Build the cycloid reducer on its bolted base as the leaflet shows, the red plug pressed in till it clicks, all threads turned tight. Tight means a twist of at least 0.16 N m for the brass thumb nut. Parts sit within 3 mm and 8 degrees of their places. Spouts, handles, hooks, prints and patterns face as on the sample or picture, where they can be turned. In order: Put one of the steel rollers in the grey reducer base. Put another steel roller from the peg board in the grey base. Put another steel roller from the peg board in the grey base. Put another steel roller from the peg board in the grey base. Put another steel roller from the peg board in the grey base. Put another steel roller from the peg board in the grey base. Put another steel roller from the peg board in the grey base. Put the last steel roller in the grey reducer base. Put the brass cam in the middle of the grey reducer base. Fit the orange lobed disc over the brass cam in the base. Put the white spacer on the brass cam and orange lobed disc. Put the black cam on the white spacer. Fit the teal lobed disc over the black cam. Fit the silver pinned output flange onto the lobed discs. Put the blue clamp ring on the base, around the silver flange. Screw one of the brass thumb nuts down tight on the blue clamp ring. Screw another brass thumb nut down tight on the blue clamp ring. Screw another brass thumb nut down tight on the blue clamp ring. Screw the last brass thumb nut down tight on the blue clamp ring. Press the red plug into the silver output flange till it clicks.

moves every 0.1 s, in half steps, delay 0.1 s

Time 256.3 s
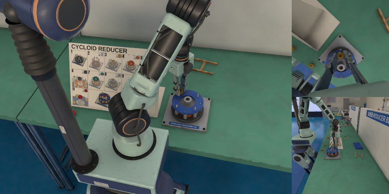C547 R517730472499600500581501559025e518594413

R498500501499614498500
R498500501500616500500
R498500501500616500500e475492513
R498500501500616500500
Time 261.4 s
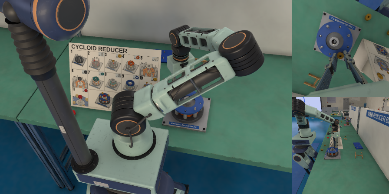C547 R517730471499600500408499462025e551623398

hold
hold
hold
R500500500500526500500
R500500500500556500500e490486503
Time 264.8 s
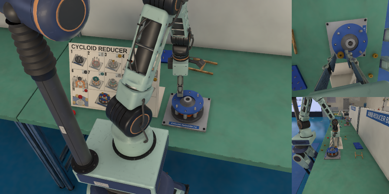C547 R518730472499600500490500400036e504589421

R500502500500474500500
R500502500500444500500
R500500500500414500500e527504488
R500500500500394500500
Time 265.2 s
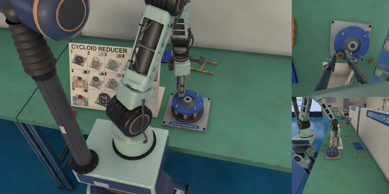C547 R518730472499600500518500402036e505590420

R500500500500382500500
R498500501500382500500
R500500500501386502500e538514480
R500500500501382502500
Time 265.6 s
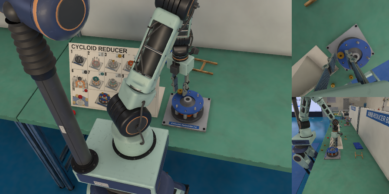C547 R517730472500600500586500449036e512591417

R500500500500382500500
R500500500500384500500e542520479
R500502500500384500500
R502502499500382500500
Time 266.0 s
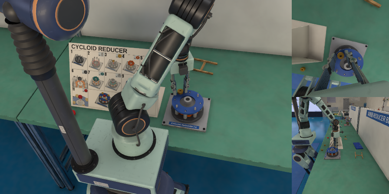C547 R517730472500600500594500534036e520595413

R499500498500384500500e545526476
R499500498501384502500
R500500500501384502500
R500500500500382500500e545536479
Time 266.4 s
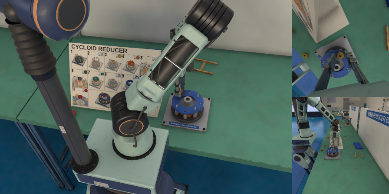C547 R517730471499600500535500594036e530600407

R500500500500384500500
R502502499500386500500
R502502499500384500500e540540483
R500500500500384500500
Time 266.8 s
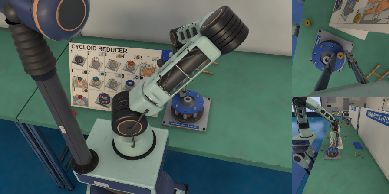C547 R517730471499600500450500587036e539608403

R500500500500386500500
R500500500500382500500e534544485
R502502499500384500500
R502502499501388502500
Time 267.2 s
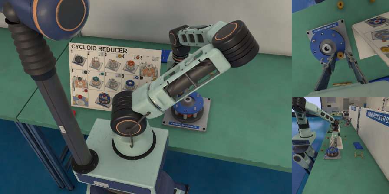C547 R517730471500600500402500518036e547617400

R500500500500412500500e521532491
R499500498500438500485e534560488
R500500500500466500500e534564491
hold
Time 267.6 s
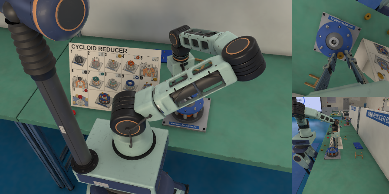C547 R517730471499600500408499461029e553627397

hold
hold
R501500502500500500493
R501500502500500500504
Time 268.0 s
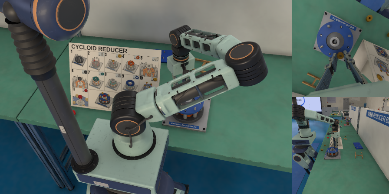C547 R517730471499600500409499458025e555631396

hold
hold
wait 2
R501500502500528500500
R500500500500558500500e491482502
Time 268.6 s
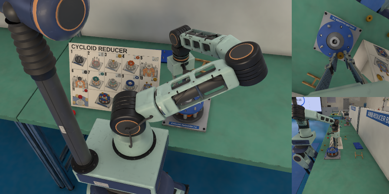C547 R517730471499600500408499460025e555631396

R498500501500586500500
R498500501500606500500e482468507
R500500503500614500500
R500500503500618500500e478462511
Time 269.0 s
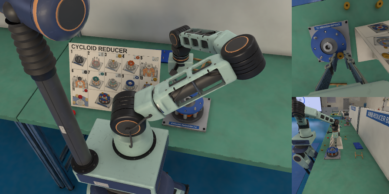C547 R517730471499600500404499526025e552626397

R501500502499618498500
R501500502499616498500e472460513
R501500502499620498500
R501500502499618498500e467458517
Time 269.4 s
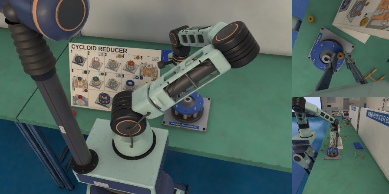C547 R517730471499600500458500591025e547617400

R501500502499618498500
R501500502499616498500
R501500502499618498500e460460520
R501500502499616498500
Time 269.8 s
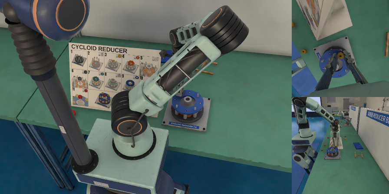C547 R517730472499600500543500590025e539608403

R501500502499618498500
R500500500499618498500e458468521
R500500500500618500500
R500500500500618500500
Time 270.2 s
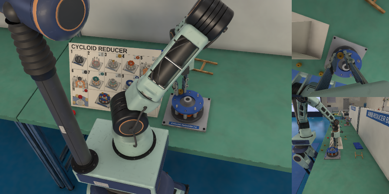C547 R517730472499600500597501524025e530601408

R500500500499616498500
R500500500500616500500e460478520
R500500500500618500500
R500500500500618500500
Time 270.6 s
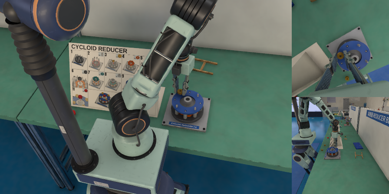C547 R518730472499600500581501442025e521595412

R499500498499618498500e462484520
R497500500499612498500
R498500501500590500500
R498500501500562500511
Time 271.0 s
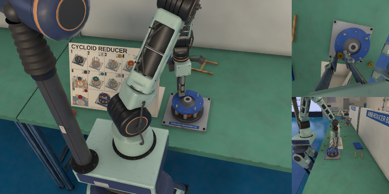C547 R518730471500600500510500401025e513591417

R498500501500532500500
hold
hold
R500500500500500500500
hold
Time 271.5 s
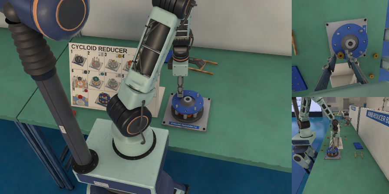C547 R518730472500600500489500401036e510591418

hold
R500500500500472500500
R500500500500442500500
R500500500498416501500e531512485
R500500500498394501500
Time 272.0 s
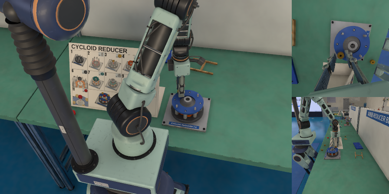C547 R517730472500600500517500402036e511591417

R500500500500386500500
R500500500500382500500e539516478
R500500500500382500500
R503500500501382502500
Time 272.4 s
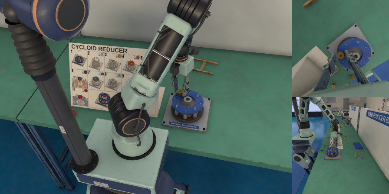C547 R517730472500600499586500448036e519594413

R497500500501384502500e546526478
R497502500500382500500
R500502500500382500500e548532479
R500500500500384500500
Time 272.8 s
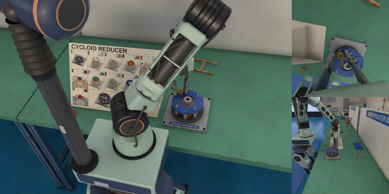C547 R517730472500600500594500533036e529599409

R502500499500386500500e542536479
R499500498500382500500
R499502498500384500500e542540481
R499500498500382500500
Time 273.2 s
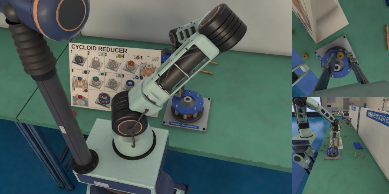C547 R517730472500600500537500593036e538607404

R500500500500382500500e539544484
R502500499500382500500
R502502499500382500500
R500502500500382500500e531544488
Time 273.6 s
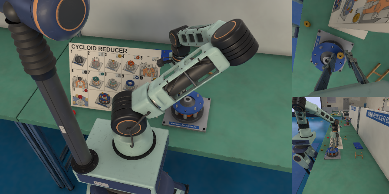C547 R517730471500600500452500588036e546616400

R500500500500384500500
R502500499500384500500
R502500499500382500500e522540489
R500502500500390500500
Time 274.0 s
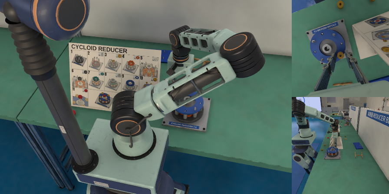C547 R517730471500600500402500519036e552624398

R501500502500410500500
R500500500500436500480e510522497
R500500500500468500500
hold
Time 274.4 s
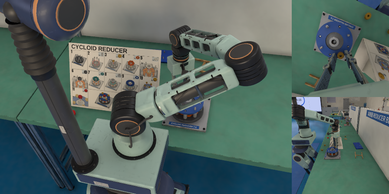C547 R517730471500600500408500461028e555631396

hold
R500500500500500500500
hold
hold
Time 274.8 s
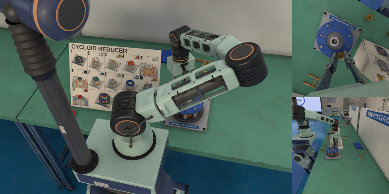C547 R517730471499600500409499459025e555632396

hold
R500500500500526500500
R500500500500554500500
R500500500500580500500e488476504
R500500500500600500500
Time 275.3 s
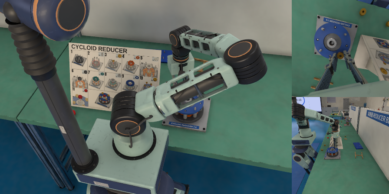C547 R517730471499600500401499485025e554629397

R500500500500608500500e481466508
R500500500500610500500
R500500500500610500500e478466511
R500500500500612500500
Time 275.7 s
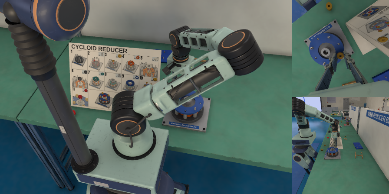C547 R517730471499600500420499560025e550622398

R501500502500608500500
R501500502500610500500e471462516
R501500502500608500500
R501500502500608500500
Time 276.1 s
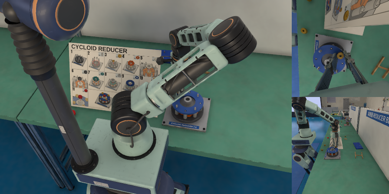C547 R517730471499600500490499599025e545614401

R501500502499608498500e466466518
R501500502499610498500
R501500502500610500500
R501500502500610500500
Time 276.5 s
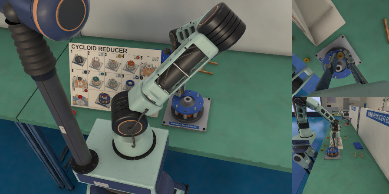C547 R517730472500600500565500576025e537606404

R501500502500612500500e461470522
R501500502498610501500
R501500502498608501500
R500500500499604498500e462478520
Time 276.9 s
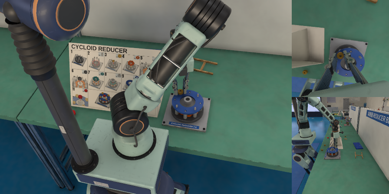C547 R517730472499600500600501504025e529599409

R500498500499588498500
R500498500500566500500
R500498500500554500500
R500498500500552500500
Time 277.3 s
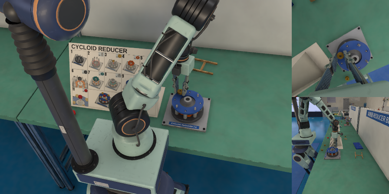C547 R518730472499600500584500446025e522596412

R498498501500552500500
R498498501500548500500
R498498501500528500500
R498498501500510500500
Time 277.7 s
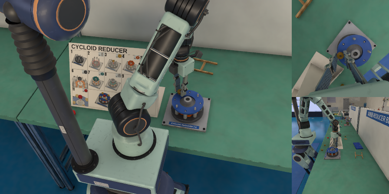C547 R518730472499600500561500420025e518593414

hold
hold
R498498501500518500500
R498498501500530500500
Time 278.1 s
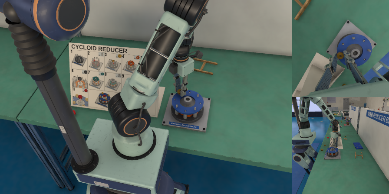C547 R518730472499600500558500418025e517593415

R498498501500522500500
hold
hold
R498498501500502500510
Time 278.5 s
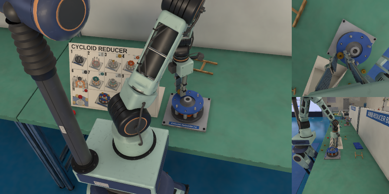C547 R518730471499600500547500411025e515593415

hold
hold
hold
R500498500
R500484500e500496487
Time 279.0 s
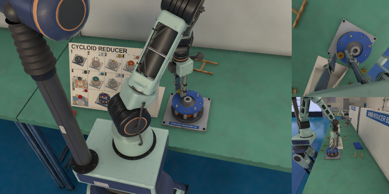C547 R517730472499600500546500411035e515592415

R502466496
R507456477
R509458457
R512472439
